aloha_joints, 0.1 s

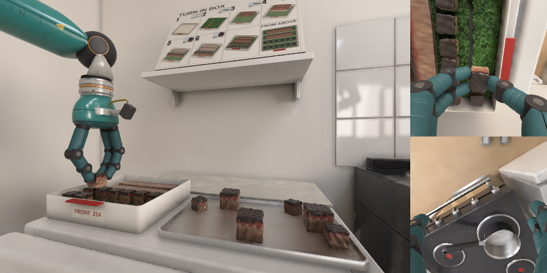R joints 133 76 -61 106 125 -115 -19, 389 -204 1169, 0 0 -100, 0 100 0, 126, tips 0 -75 146, 12 74 147, -12 74 147. L joints 88 137 -76 126 -69 73 -143, 284 492 937, 0 0 -100, -89 -45 0, 18, tips 0 18 145, 12 -17 146, -12 -18 146. Torso joints 406. Base. Head 46 0. Camera 162 65 1007, 70 72 0, 72 -70 0
[1.540, 2.385, -1.334, 2.198, -1.202, 1.277, -2.497, 0.14, 0.000, 0.018, 0.145, 0.012, -0.017, 0.146, -0.012, -0.018, 0.146, 2.324, 1.333, -1.060, 1.845, 2.188, -2.010, -0.337, 1.00, 0.000, -0.075, 0.146, 0.012, 0.074, 0.147, -0.012, 0.074, 0.147, 0.406, 0.000, 0.000, 0.000, 0.801, 0.000]

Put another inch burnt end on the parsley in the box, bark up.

[1.528, 2.375, -1.350, 2.208, -1.220, 1.249, -2.485, 0.12, 0.000, 0.016, 0.144, 0.012, -0.017, 0.146, -0.012, -0.017, 0.146, 2.324, 1.333, -1.060, 1.844, 2.188, -2.010, -0.337, 1.00, 0.000, -0.075, 0.146, 0.012, 0.074, 0.147, -0.012, 0.074, 0.147, 0.406, 0.000, 0.000, 0.000, 0.801, 0.002]
